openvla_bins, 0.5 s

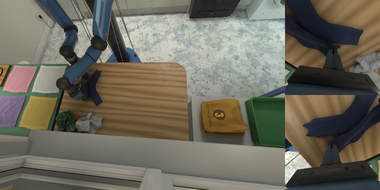R -451 -170 997, 10 46 88, -32 86 -41, 3. L -423 11 931, 9 33 94, 57 76 -32, 5. Base. Camera 1028, -12 -32 -94

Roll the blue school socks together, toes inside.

151 130 128 130 128 128 0 151 129 127 128 128 128 16 128 128 128
